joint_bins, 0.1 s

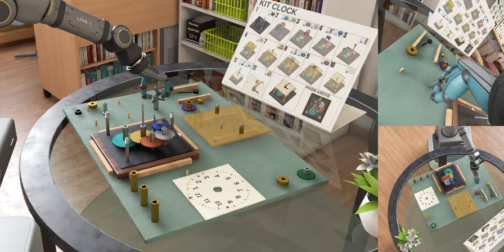R joints -3 30 20 92 -39 28 43, 581 158 46, 0 0 -100, 100 7 0, 14, tips 15 21 90, 14 58 91, 5 37 63. Torso joints 229. Base. Camera 497 -1064 649, 13 86 -49, 99 -13 3

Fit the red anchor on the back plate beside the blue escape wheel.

128 128 128 128 128 128 128 31 128 132 128 129 124 128 128 128 128 128 128 128 128
